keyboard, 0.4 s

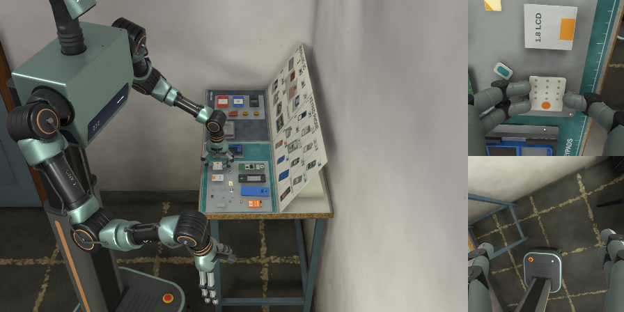R -48 1156 830, 27 96 12, -30 21 -93, 126, tips 0 -75 146, 12 74 147, -12 74 147. L -78 1436 1575, 0 100 0, -100 0 -1, 33, tips 0 27 130, 12 -24 131, -12 -24 131. Base. Camera 2269, 0 66 75, 100 1 0

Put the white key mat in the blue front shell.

L> d1 r22 w10 e8 x4
